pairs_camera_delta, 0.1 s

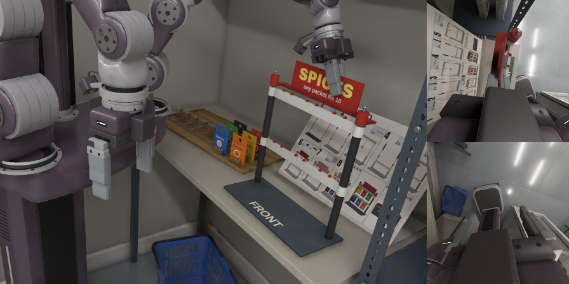R -144 55 619, -9 91 41, -47 33 -82, 94. L 302 -125 921, 16 99 -3, -85 12 -52, 7. Base. Camera 601, 10 -91 -41

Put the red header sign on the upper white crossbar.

L: position x=-1 y=+4 z=+2 rotation rx=+0.6 ry=-0.2 rz=+0.5 grip=-7 | base forward=+0 left=+0 turn_left=+0.0
